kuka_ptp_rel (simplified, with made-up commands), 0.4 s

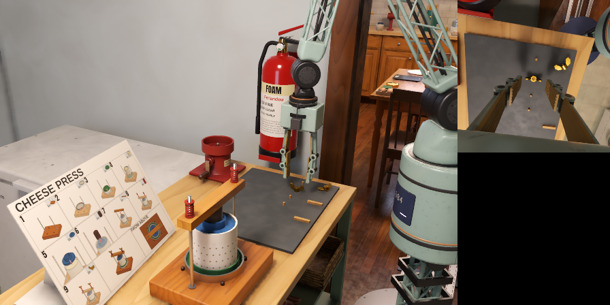R joints 6 27 141 3 11 -62, 504 -49 950, 1 1 -100, -80 60 0, 66. Torso joints 155. Base. Camera 938 1283 1582, -14 -92 -38, -99 15 1

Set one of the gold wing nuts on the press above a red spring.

PTP_REL {A1 0.48, A2 0.17, A3 -0.09, A4 1.04, A5 0.21, A6 -1.00}
